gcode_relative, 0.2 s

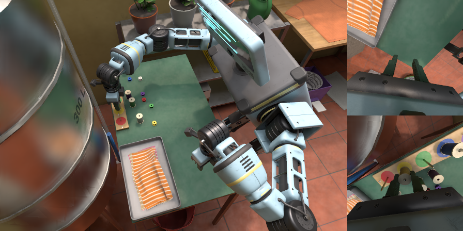R 654 -159 63, 0 -1 -100, -25 -97 1, 29. L 380 272 164, 0 0 -100, -93 -36 0, 40. Base. Camera 588 579 983, -15 -54 -82, -96 27 0

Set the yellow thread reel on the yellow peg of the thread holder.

T1 G91 G1 X0.0 Y0.0 Z-4.4 A0.0 B0.0 C0.0 S26.1
